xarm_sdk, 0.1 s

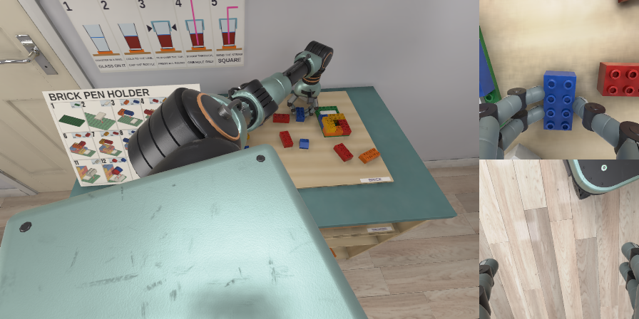R 249 -332 608, 0 0 -100, 34 94 0, 126, tips 0 -75 146, 12 74 147, -12 74 147. L 519 607 832, 0 0 -100, -90 43 0, 27, tips 0 22 145, 12 -22 146, -12 -22 146. Base. Head 71 55. Camera 76 69 1452, 19 53 -82, 94 -33 0
right.set_servo_cartesian([249.2, -332.3, 607.7, -179.9, -0.1, 159.9])
right.set_gripper_position(850)
right.move_thumb(0.0, -74.9, 145.6)
right.move_index(11.5, 73.7, 146.7)
right.move_middle(-11.5, 73.7, 146.7)
left.set_servo_cartesian([518.5, 607.0, 832.3, -179.9, 0.1, -115.2])
left.set_gripper_position(182)
left.move_thumb(0.0, 22.0, 145.1)
left.move_index(11.5, -22.2, 145.8)
left.move_middle(-11.5, -21.9, 146.3)
base.move(0.0, 0.0, 0.0)
head.move(70.8, 55.5)

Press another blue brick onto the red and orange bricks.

right.set_servo_cartesian([249.1, -332.1, 607.9, -180.0, -0.1, 159.9])
right.move_index(11.5, 73.6, 146.8)
right.move_middle(-11.5, 73.6, 146.8)
left.set_servo_cartesian([518.4, 607.2, 833.5, -179.9, 0.1, -115.2])
left.set_gripper_position(72)
left.move_thumb(0.0, -10.1, 128.4)
left.move_index(11.5, 2.5, 136.0)
left.move_middle(-11.5, 2.9, 136.4)
